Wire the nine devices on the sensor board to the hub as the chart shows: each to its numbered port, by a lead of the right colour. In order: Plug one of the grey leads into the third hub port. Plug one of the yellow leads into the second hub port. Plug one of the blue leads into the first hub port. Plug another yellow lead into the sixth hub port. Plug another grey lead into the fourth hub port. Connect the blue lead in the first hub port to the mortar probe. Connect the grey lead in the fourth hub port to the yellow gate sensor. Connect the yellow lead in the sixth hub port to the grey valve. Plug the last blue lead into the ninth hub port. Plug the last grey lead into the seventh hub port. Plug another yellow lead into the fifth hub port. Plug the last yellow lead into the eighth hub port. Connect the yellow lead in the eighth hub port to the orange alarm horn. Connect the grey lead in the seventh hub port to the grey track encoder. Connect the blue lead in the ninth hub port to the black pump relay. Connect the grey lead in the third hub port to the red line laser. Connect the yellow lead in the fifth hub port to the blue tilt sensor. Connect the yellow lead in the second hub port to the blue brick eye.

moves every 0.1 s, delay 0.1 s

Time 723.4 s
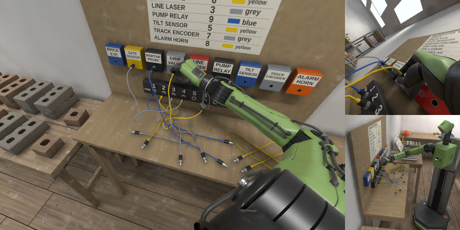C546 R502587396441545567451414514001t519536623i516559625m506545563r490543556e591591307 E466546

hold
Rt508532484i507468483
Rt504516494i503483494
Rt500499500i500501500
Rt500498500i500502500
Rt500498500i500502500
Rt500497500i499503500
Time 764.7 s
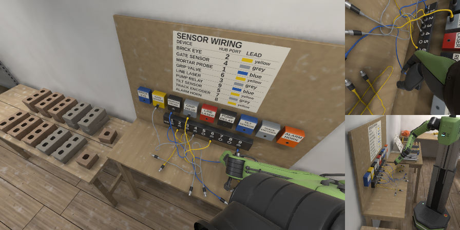C546 R574676337567574507456532584014t514526624i515568626m506543574r490541566e605595275 E466546

R490498475498518501500
R490499475497518501500
R490499476497517501500
R491498478497516500500
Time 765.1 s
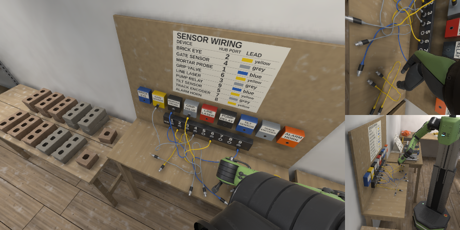C546 R569675325564576486479534592014t514526624i515568626m506543574r490541566e601603269 E466546

R492499481498515500500
R493499484498512500500
R495499487498509500500
R497500492499506500500
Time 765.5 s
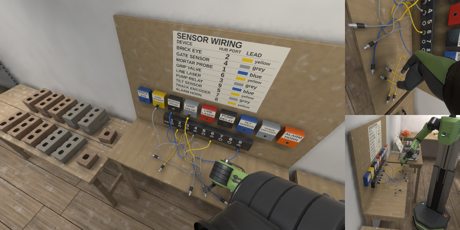C546 R566674316559575471498537593014t514526624i515568626m506543574r490541566e596610264 E466546

hold
hold
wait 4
R500500500
hold
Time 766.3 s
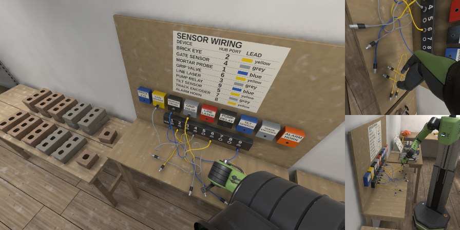C546 R566675315558575469501538593014t514526624i515568626m506543574r490541566e594611263 E466546

hold
B502500502
B509500511
B519500525
R498500503 B529501539
